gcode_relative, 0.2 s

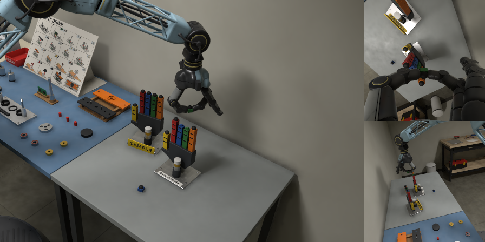R 843 -114 255, 3 0 -100, 100 -1 3, 12, tips 0 -20 157, 30 94 176, 0 15 159, -30 101 174. Base. Camera 399 -1164 1022, 30 76 -58, 94 -32 7

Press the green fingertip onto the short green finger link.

G91 G1 X-7.4 Y-16.8 Z3.8 A-0.1 B-0.3 C14.7 S0.5
